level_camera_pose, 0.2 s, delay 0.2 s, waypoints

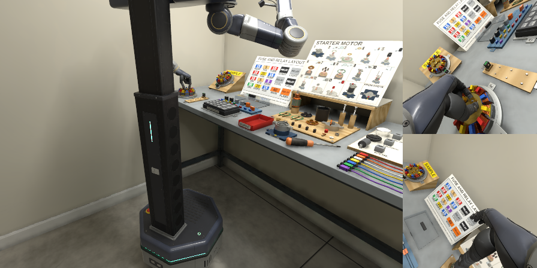R 412 30 1288, 0 100 0, 50 0 87, 96, tips 15 -12 123, 21 106 124, 4 106 125, -13 107 122, -28 104 102. L -108 346 1596, 7 100 1, -98 7 -19, 2, tips 21 -35 124, 16 -59 125, 7 -45 63, -11 -43 56, -22 -42 51. Base. Camera 1267, 0 40 91, 100 1 0
R603508572500600500550500587096t500500500i500500500m500500500r500500500l500500500 L473586649507600501402507481002t500500500i500500500m500500500r500500500l500500500 B500500500

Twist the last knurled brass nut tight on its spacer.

L473586649507600501401507487000t491473488i505526487m500500501
